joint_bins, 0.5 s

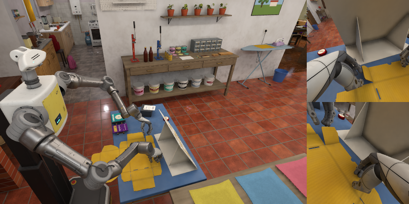R joints 48 29 -71 79 42 -45 39, 675 -66 800, -14 2 -99, 87 49 -11, 20, tips 16 33 134, 25 69 135, 7 68 135, -11 69 131. L joints 48 51 -82 98 25 -40 108, 647 164 851, -5 -45 -89, -97 -21 16, 19, tips 16 -33 134, 26 -66 135, 6 -68 135, -11 -69 131. Torso joints 833. Base. Camera 570 -867 1821, 11 83 -54, 99 -13 0

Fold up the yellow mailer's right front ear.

128 128 128 128 128 128 128 78 128 128 128 128 128 128 127 129 128 128 128 128 156 120 106 127 151 118 100 56 128 128 128 128 126 128 128 128 128 128 128 128 127 128 128 128
